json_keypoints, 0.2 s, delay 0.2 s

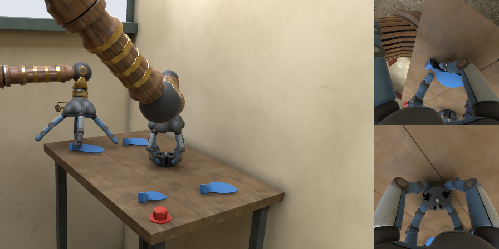R 665 109 27, 3 -2 -100, 15 -99 2, 65, tips 0 -41 178, 42 0 178, 0 43 178, -43 0 178. L 445 387 26, -18 -30 -94, 26 90 -34, 29, tips 0 24 179, 146 0 157, 0 -24 179, -146 0 157. Base. Camera -171 -1041 550, 60 75 -27, 79 -61 7
{"right": {"points": [662.3, 111.7, 147.0, 659.1, 151.4, 26.1, 671.9, 67.5, 28.0], "thumb": [0.0, -41.4, 178.0], "index": [41.8, -0.1, 178.1], "middle": [0.0, 43.2, 177.9], "ring": [-42.8, -0.2, 178.4]}, "left": {"points": [466.5, 422.9, 138.4, 451.5, 408.5, 17.7, 438.7, 364.5, 34.4], "thumb": [0.0, 24.3, 178.7], "index": [145.9, 0.0, 157.2], "middle": [0.0, -24.2, 178.9], "ring": [-145.8, 0.0, 157.5]}, "base": [0.0, 0.0, 0.000]}

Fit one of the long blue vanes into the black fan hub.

{"right": {"points": [662.5, 112.0, 145.3, 658.7, 152.5, 24.3, 672.5, 66.6, 26.4], "thumb": [0.0, -42.5, 178.1], "index": [42.8, -0.1, 178.1], "middle": [0.0, 44.3, 178.0], "ring": [-43.9, -0.3, 178.4]}, "left": {"points": [466.8, 423.7, 136.3, 450.3, 403.6, 17.7, 441.1, 370.7, 30.2], "thumb": [0.0, 17.6, 178.8], "index": [145.4, 0.0, 157.7], "middle": [0.0, -17.1, 179.1], "ring": [-145.9, 0.0, 157.4]}, "base": [0.0, 0.1, 0.000]}
